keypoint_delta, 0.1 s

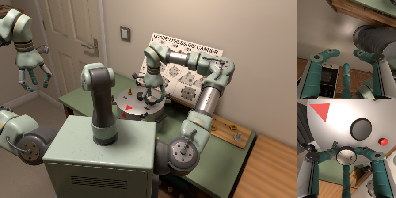R 41 580 830, 0 100 0, 69 0 73, 48, tips 0 -33 146, 29 15 146, -27 16 146. L -430 443 708, 0 100 0, 99 0 16, 41, tips 0 29 146, 25 -14 146, -25 -14 146. Base. Camera 771, 2 57 82, 100 -4 0

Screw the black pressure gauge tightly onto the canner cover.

R500500499495501543507500460t500510497i486494495m512493496 L500500500505500501496500499t500500500i500499500m500500500 B500500500
